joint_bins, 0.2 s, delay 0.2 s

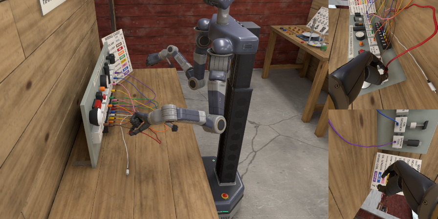R joints 4 7 46 114 24 -67 -94, 423 -487 972, 32 -70 -64, 90 43 0, 13, tips 15 27 125, 15 66 125, 6 44 74, -10 41 66, -21 40 59. L joints 73 33 -38 90 72 -81 -116, 517 402 995, 75 16 -64, -22 98 0, 3, tips 15 -35 123, 16 -59 125, 7 -45 63, -10 -43 56, -22 -42 51. Torso joints 635. Base. Camera 424 1415 1733, -5 -85 -52, -100 6 0

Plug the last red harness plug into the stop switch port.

128 128 128 128 128 128 128 33 128 128 128 128 128 128 128 128 128 128 128 128 128 128 128 114 130 116 136 123 140 145 0 128 128 128 128 128 128 128 128 128 128 128 128 128 128 128 128 128 128 128
